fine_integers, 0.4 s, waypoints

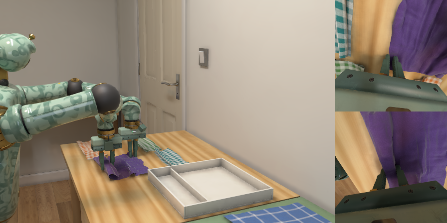R 488 -10 20, -1 1 -100, 100 0 -1, 27. L 628 104 13, -1 -3 -100, -100 0 1, 10. Base. Camera 190 -1307 521, 39 90 -21, 92 -40 -1
48771,-961,1999,-22151,-22167,1,2716,62825,10355,1314,22044,-22002,216,966,0,0,0

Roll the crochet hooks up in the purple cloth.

48788,-984,1863,-22088,-22100,192,2574,62616,10363,1048,21997,-21994,306,36,-2,5,-2
